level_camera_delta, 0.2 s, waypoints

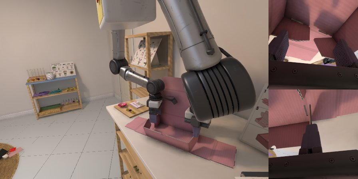R 248 396 543, 0 100 0, 80 0 -60, 0. L 94 405 724, -2 100 -2, -37 -2 -93, 93. Base. Camera 1293, -2 31 95, 100 7 0

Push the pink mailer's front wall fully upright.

R517516526500500500500 L497506504497508502501 B500500500
